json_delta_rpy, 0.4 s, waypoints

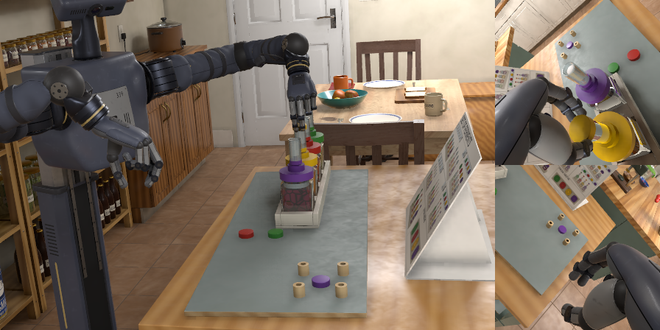R 500 -321 285, 0 0 -100, 77 64 0, 32, tips 15 23 125, 24 71 126, 7 71 126, -10 40 66, -21 40 59. L 466 332 241, 4 5 -100, -53 85 2, 29, tips 14 -23 124, 23 -67 125, 6 -68 125, -10 -43 56, -22 -42 51. Base. Camera 1445 -1230 669, -57 77 -28, 81 58 -8

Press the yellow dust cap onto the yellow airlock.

{"right": {"position": {"x": -0.1, "y": 0.4, "z": 0.1}, "grip": 0.33, "thumb": {"thumb_x": 0.1, "thumb_y": -0.1, "thumb_z": 0.0}, "index": {"index_x": 0.0, "index_y": 0.4, "index_z": 0.0}, "ring": {"ring_x": -0.1, "ring_y": 0.0, "ring_z": -0.2}, "little": {"little_x": 0.3, "little_y": 0.0, "little_z": 0.1}}, "left": {"position": {"x": 0.3, "y": -0.3, "z": -1.9}, "rotation": {"roll": -2.8, "pitch": -1.8, "yaw": 0.0}, "grip": 0.16, "thumb": {"thumb_x": 4.3, "thumb_y": -33.9, "thumb_z": -12.1}, "index": {"index_x": -2.4, "index_y": 18.5, "index_z": -5.9}, "middle": {"middle_x": 0.5, "middle_y": 16.6, "middle_z": -6.2}, "ring": {"ring_x": -0.2, "ring_y": 0.0, "ring_z": 0.7}, "little": {"little_x": 0.6, "little_y": 0.9, "little_z": 0.4}}}
